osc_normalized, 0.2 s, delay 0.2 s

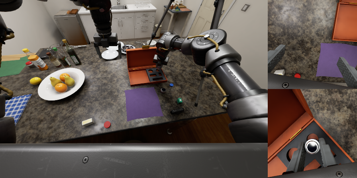R 752 -224 79, 35 -13 -93, -35 -94 0, 28. L 600 141 282, 0 0 -100, 0 -100 0, 110. Base. Head 0 54. Camera 124 0 601, 59 0 -81, 0 -100 0

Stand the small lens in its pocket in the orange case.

[0.001, 0.002, -0.003, -0.001, 0.005, 0.004, 0.99, 0.000, 0.000, 0.000, 0.000, 0.000, 0.000, -1.00, 0.000, 0.000, 0.000, 0.000, 0.000]
